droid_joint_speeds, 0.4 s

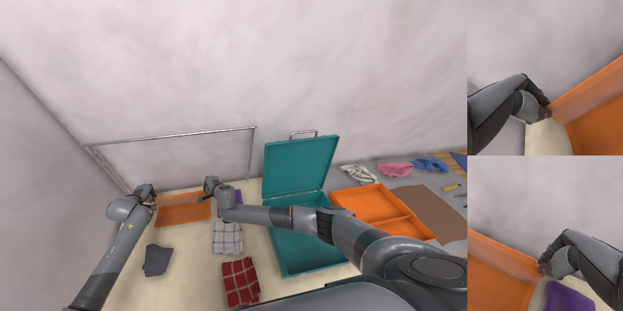R joints 33 27 -72 85 -13 -43 102, 571 46 133, 19 35 -92, 98 0 20, 0, tips 16 38 124, 24 51 125, 6 50 126, -13 48 121. L joints -2 28 -17 98 5 -42 28, 572 298 134, 20 0 -98, -98 -1 -20, 0, tips 16 -39 124, 24 -52 125, 6 -51 125, -13 -48 121. Torso joints 844. Base. Head -10 45. Camera 130 -14 802, 70 -12 -71, -17 -98 0

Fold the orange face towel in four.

[-0.16, -0.01, -0.03, 0.01, -0.31, 0.01, 0.16, 1.00, 0.000, 0.000, 0.000, 0.000, 0.000, 0.000, 0.000, 0.000, 0.000, 0.000, 0.000, 0.000, -0.21, -0.06, 0.02, 0.04, -0.16, 0.19, 0.02, 0.99, 0.000, 0.000, 0.000, 0.000, 0.000, 0.000, 0.000, 0.000, 0.000, 0.000, 0.000, 0.000, 0.001, 0.000, 0.000, 0.000, 0.00, 0.00]
